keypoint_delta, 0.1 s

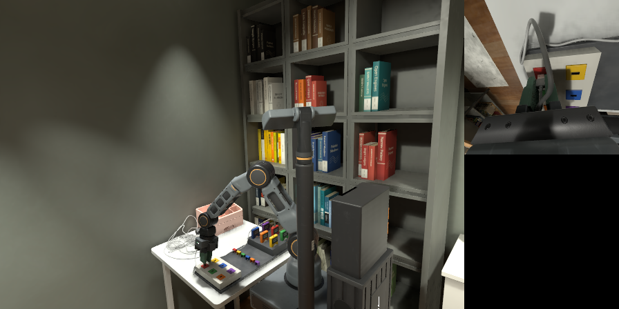R -165 683 1103, -14 99 -10, 74 17 65, 15. Base. Camera 762, -1 18 98, 100 6 0

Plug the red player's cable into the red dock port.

R500506500507501506493498494 B500500500
